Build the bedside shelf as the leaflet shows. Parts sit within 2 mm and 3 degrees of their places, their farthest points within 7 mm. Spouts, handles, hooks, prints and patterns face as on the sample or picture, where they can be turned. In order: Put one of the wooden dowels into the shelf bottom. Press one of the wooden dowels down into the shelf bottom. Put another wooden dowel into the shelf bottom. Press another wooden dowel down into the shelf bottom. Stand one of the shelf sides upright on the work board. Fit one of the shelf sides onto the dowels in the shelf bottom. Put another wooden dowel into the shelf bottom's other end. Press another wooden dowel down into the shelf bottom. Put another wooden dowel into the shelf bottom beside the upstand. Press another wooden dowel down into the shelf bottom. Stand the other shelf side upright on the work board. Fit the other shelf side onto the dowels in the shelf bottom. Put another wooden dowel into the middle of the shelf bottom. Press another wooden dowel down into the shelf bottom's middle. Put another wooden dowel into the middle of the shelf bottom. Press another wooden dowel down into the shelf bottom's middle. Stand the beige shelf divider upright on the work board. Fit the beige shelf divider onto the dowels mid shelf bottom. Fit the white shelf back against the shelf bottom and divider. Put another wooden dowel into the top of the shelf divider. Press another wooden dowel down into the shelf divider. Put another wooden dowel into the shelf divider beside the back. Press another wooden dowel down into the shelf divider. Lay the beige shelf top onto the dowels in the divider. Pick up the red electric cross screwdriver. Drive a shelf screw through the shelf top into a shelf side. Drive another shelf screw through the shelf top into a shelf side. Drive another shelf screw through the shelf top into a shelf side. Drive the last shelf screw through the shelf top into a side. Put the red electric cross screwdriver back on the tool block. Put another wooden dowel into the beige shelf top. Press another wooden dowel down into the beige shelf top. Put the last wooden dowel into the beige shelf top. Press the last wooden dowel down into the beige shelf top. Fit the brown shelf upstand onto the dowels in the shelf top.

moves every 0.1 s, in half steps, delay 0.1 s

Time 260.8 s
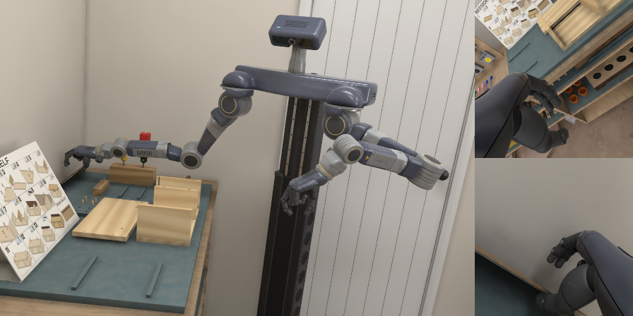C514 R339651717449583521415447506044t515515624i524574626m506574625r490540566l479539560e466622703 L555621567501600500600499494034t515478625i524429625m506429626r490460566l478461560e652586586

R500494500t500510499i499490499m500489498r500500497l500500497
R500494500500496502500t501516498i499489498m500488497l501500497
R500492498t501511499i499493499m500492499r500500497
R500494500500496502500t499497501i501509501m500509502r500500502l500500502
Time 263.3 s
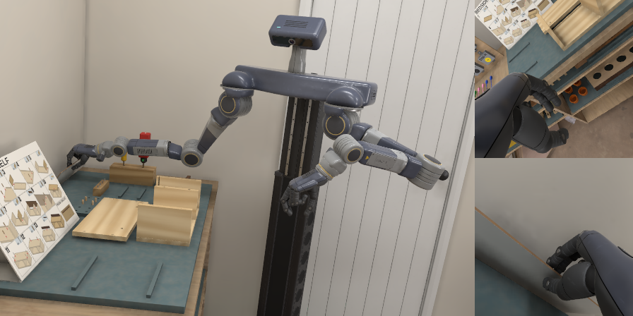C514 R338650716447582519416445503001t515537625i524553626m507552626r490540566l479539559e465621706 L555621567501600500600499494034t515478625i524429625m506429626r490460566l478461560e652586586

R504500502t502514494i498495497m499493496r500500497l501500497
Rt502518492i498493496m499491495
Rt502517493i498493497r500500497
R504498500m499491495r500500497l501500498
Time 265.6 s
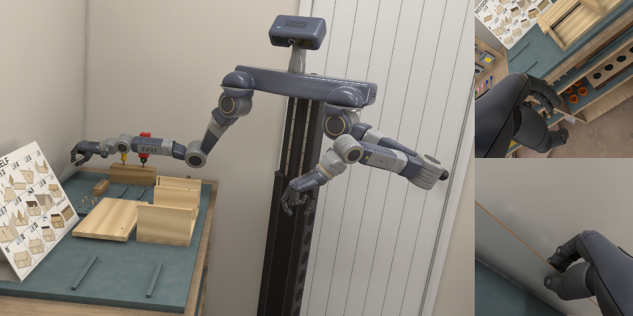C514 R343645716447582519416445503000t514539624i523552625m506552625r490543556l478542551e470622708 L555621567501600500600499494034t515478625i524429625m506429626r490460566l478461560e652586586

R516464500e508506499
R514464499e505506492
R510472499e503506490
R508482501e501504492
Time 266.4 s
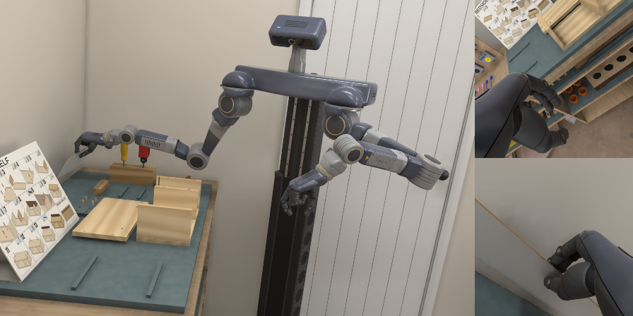C514 R346636716447583519416445503000t514539624i523552625m505552625r490543556l478542551e472623707 L555622567501600500600499494034t515478625i524429625m506429626r490460566l478461560e652586586

R504496500
R507490495500498498500
R512482485501496492500e497500494
R519466468501492486500e491500491
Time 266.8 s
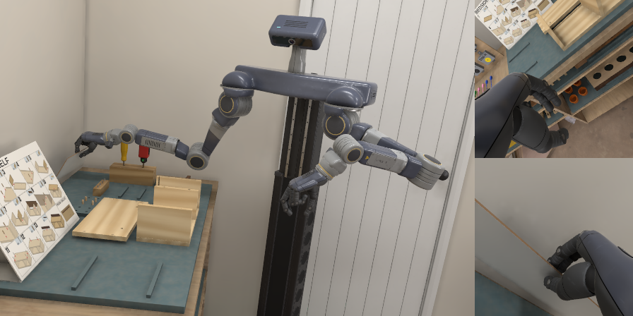C514 R347635715447583519416446502000t514539624i523552625m505552625r490543556l478542551e472623707 L555621567501600500600499494034t515478625i524429625m506429626r490460566l478461560e652586586

R527452450500488480500t501516494i499494498
R534438439500486476500
R539434434503484474500
R541438434503480474500
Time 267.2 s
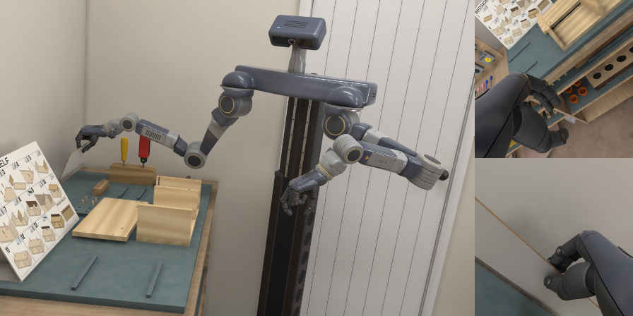C514 R352626706458589516409458495000t514539624i524553625m505552625r490543556l478542551e469622707 L555621567501600500600499494034t515478625i524429625m506429626r490460566l478461560e652586586

R538446438502476476500
R538458445504472482500
R537468451503468488500
R538474458503466490500
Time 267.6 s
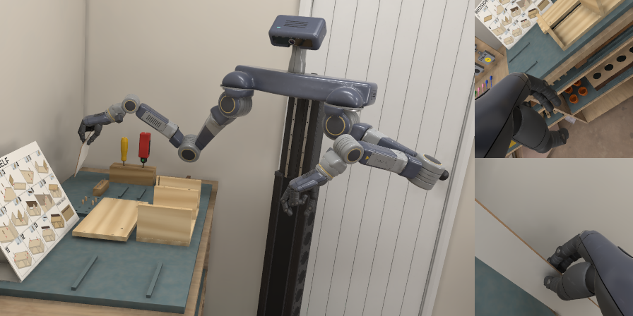C514 R361615692471595512406474478000t514539624i524553625m505552625r490543556l478542551e462616710 L555621567501600500600499494034t515478625i524429625m506429626r490460566l478461560e652586586

R538476462505464490500e492482517
R536476461505462492500
R536476461503464492500
R536478459503464492500
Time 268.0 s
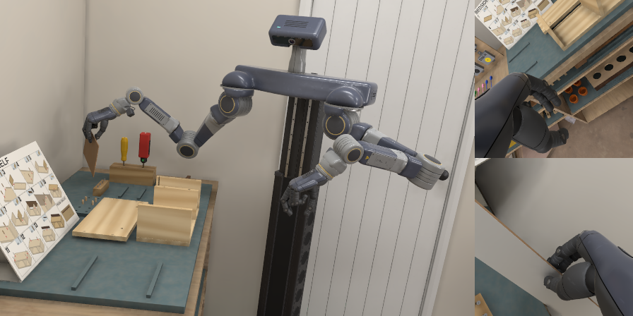C514 R369610682474596509414481452000t514539624i524553625m505552625r490543556l478542551e460613713 L555621567501600500600499494034t515478625i524429625m506429626r490460566l478461560e652586586

R536478459505464494500
R536476461505464494500
R536476461503464492500
R536478461503464492500
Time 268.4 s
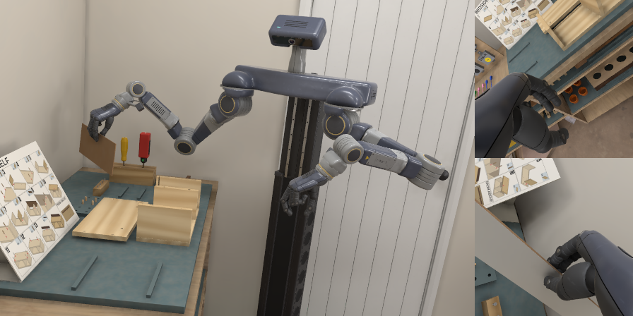C514 R377606673477597506430487430000t514539624i524553625m505552625r490543556l478542551e457610713 L555622567501600500600499494034t515478625i524429625m506429626r490460566l478461560e652586586

R536480461503464492500
R538482462503464494500e482480502
R540486464502462496500
R539490468502462498500
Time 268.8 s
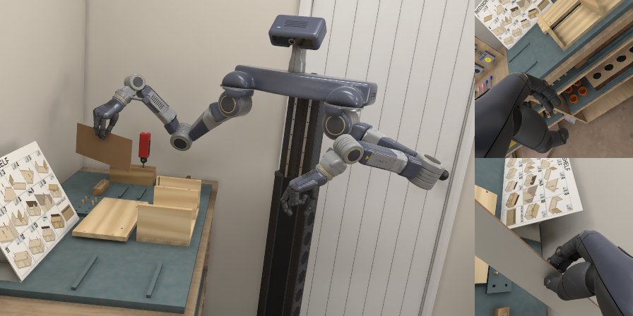C514 R385602664481598502451492413000t514539624i524553625m505552625r490543556l478542551e453606713 L555622567501600500600499494034t515478625i524429625m506429626r490460566l478461560e652586586

R539494468500464498500e494490503
R541496470500464498500e495490506
R541496472500462500500e494494497
R541496470498462500500e493498491
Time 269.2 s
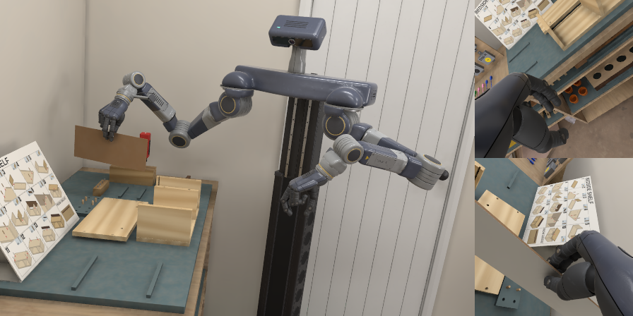C514 R393601657482598498477494403000t514539624i524553625m505552625r490543556l478542551e452603714 L555621567501600500600499494034t515478625i524429625m506429626r490460566l478461560e652586586

R541498470498464500500t500516494i498493497
R541498470500464500500
R541496470500462500500
R539496470500462498500e487488493
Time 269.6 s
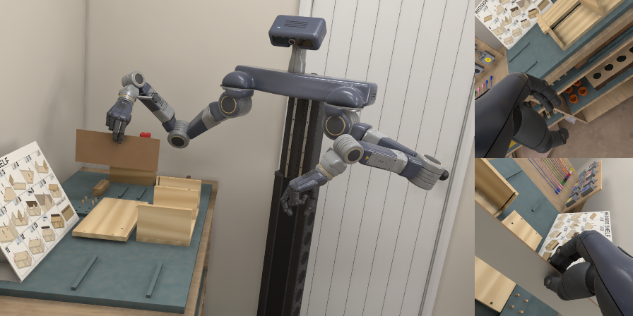C514 R402600650483598493505494400000t514539624i524552625m505552625r490543556l478542551e450603712 L555621567501600500600499494034t515478625i524429625m506429626r490460566l478461560e652586586

R539496470500462498500e487476507
R539496470500464500500e487474511
R539496472500464500500e487474509
R539498472500462500500e486474503
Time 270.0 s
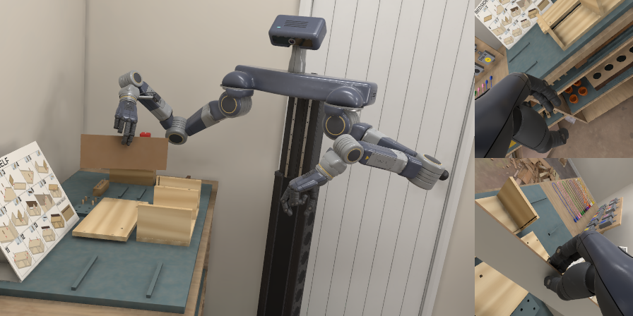C514 R410600643486598489533494406000t514539624i524552625m505552625r490543556l478542551e447599712 L555622567501600500600499494034t515478625i524429625m506429626r490460566l478461560e652586586

R537500474498462500500e486472503
R532502479498464500500e484472500
R530504483500464500500e484470500
R530506485500462498500e482470496
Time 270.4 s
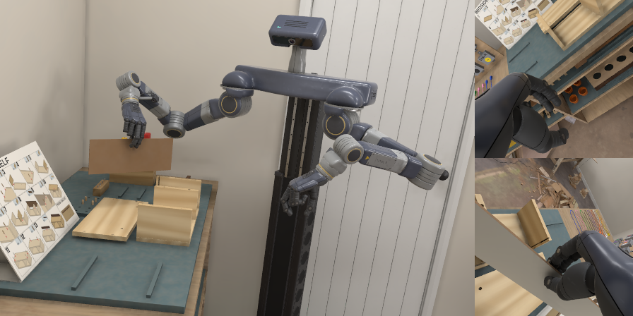C514 R418600637489598485558494419000t514539624i524552625m505552625r490543556l478542551e444593713 L555622567501600500600499494034t515478625i524429625m506429626r490460566l478461560e652586586

R527506487500462498500e482470494
R525506486500464500500e483470492
R525506486500464500500e483466492
R525506486500462500500e481468486
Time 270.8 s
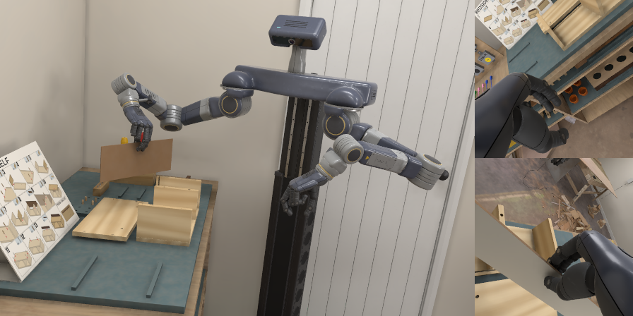C514 R424602633494598483579494439000t514539624i524552625m505552625r490543556l478542551e440587712 L555621567501600500600499494034t515478625i524429625m506429626r490460566l478461560e653586586

R525506486500462500500e480466482
R525506486500464500500e482468482
R527506487500464500500e482466480
R527506487500462500500e482468476
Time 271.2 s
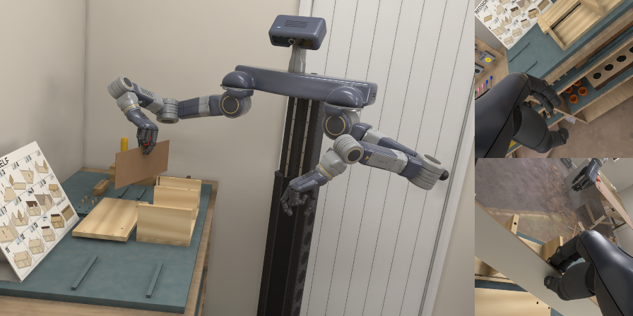C514 R429604630499598483593494463000t514539624i524552625m505552625r490543556l478542551e436579708 L555622567501600500600499494034t515478625i524429625m506429626r490460566l478461560e653586586

R525506486500464500500e483464474
R523506488500468500500e484466474
R519504490500472500500e486470475
R515502493498480500500e490472481
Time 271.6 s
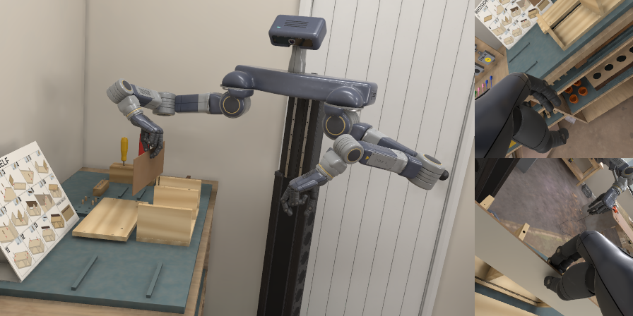C514 R435605627504598483599494489000t514539624i524552625m505552625r490543556l478542551e433572703 L555621567501600500600499494034t515478625i524429625m506429626r490460566l478461560e653586586

R508500497500488500500e495478491
R506500501e497490494
Re498498496
hold
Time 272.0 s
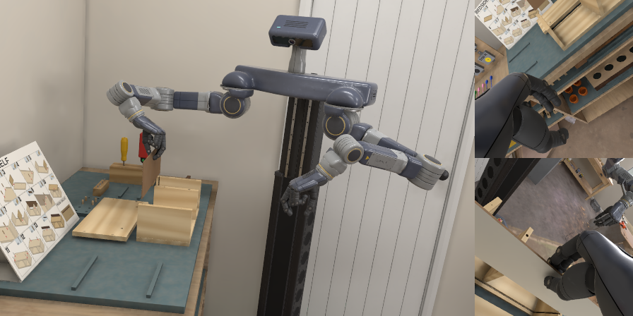C514 R437606626506598484600494500000t514539624i524552625m505552625r490543556l478542551e431567701 L555622567501600500600499494034t515478625i524429625m506429626r490460566l478461560e653586586

hold
R502502500
R502504500502500500500
R500506500
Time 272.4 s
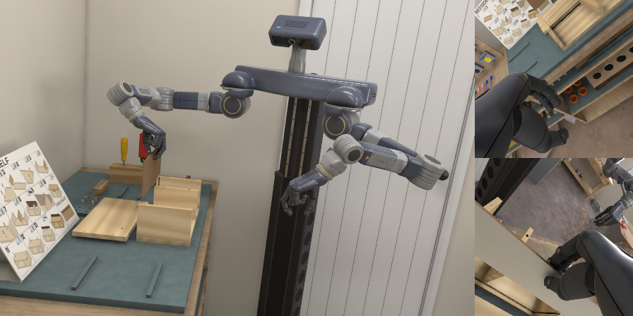C514 R437606626506598484600494500000t514539624i524552625m505552625r490543556l478542551e431568701 L555621567501600500600499494034t515478625i524429625m506429626r490460566l478461560e653586586

R500508500504500500500
R502508500
R502506502502500502500
R502504502
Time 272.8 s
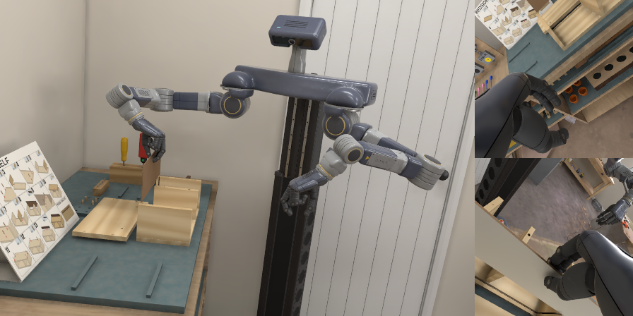C514 R437608625506599486600494500000t514539624i524552625m505552625r490543556l478542551e431568699 L555622567501600500600499494034t515478625i524429625m506429626r490460566l478461560e653586586

R504502502
hold
R504500502
R504500502500498500500
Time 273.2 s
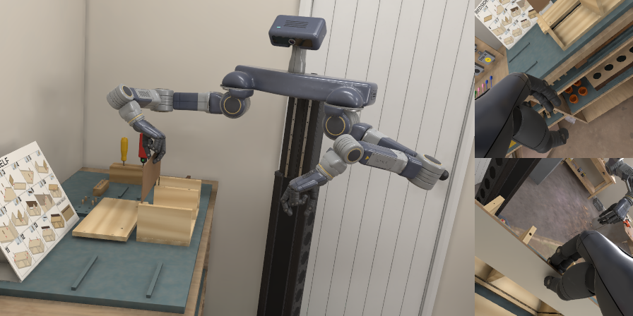C514 R437609626505599486600495500000t514539624i524552625m505552625r490543556l478542551e431568700 L555621567501600500600499494034t515478625i524429625m506429626r490460566l478461560e653586586

hold
R504498502500498500500
hold
R504500500
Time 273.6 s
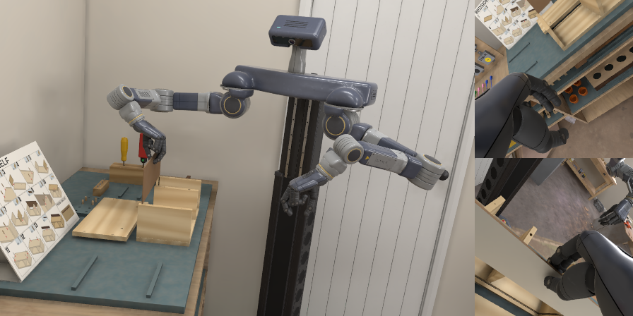C514 R437609626505599487600495501000t514539624i524552625m505552625r490543556l478542551e431569700 L555621567501600500600499494034t515478625i524429625m506429626r490460566l478461560e653586586

hold
R500500498
R498500498500502500500
hold
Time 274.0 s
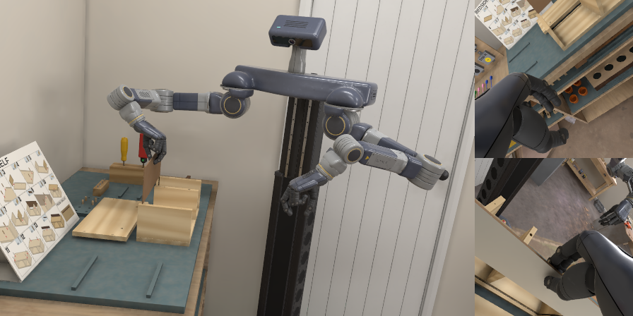C514 R437610625505599487600495501000t514539624i524552625m505552625r490543556l478542551e431569699 L555621567501600500600499494034t515478625i524429625m506429626r490460566l478461560e653586586

hold
hold
hold
R500498500500498502500
R500500500
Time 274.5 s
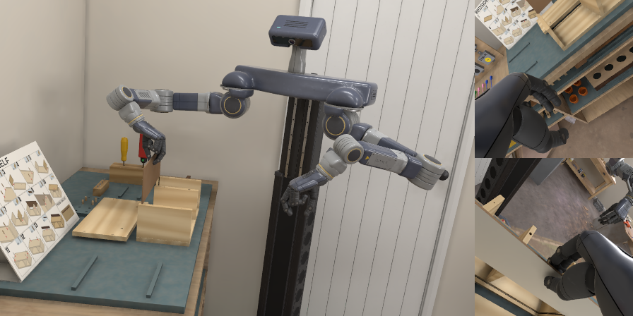C514 R437610625505599487600495500000t514539624i524552625m505552625r490543556l478542551e431569699 L555621567501600500600499494034t515478625i524429625m506429626r490460566l478461560e653586586

R500500500498498502500
R502500500
hold
R504500502498502500500
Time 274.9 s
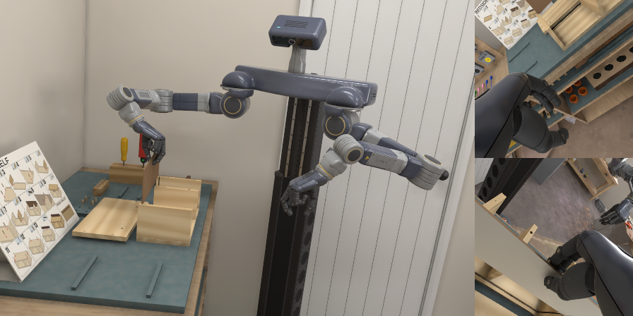C514 R437610625504599486600496502000t514539624i524552625m505552625r490543556l478542551e431569699 L555622567501600500600499494034t515478625i524429625m506429626r490460566l478461560e653586586

hold
R504500500500502500500
hold
R504500500500502500500
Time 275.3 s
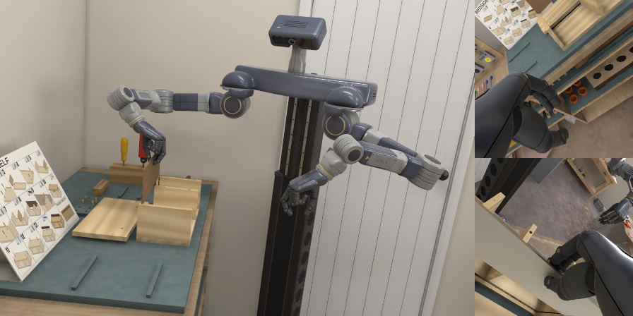C514 R437610625504599485600496500000t514539624i524552625m505552625r490543556l478542551e431570699 L555621567501600500600499494034t515478625i524429625m506429626r490460566l478461560e653586586

Re500492502
R504498502
R502498504
R501500506498500500500
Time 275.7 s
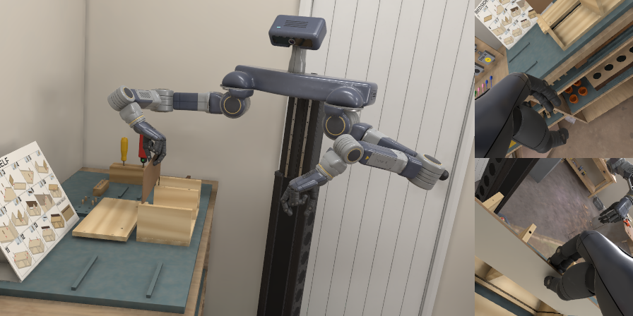C514 R437610625504599485600496500000t514539624i524552625m505552625r490543556l478542551e431569700 L555621567501600500600499494034t515478625i524429625m506429626r490460566l478461560e653586586

R499500506498498500500
hold
hold
hold
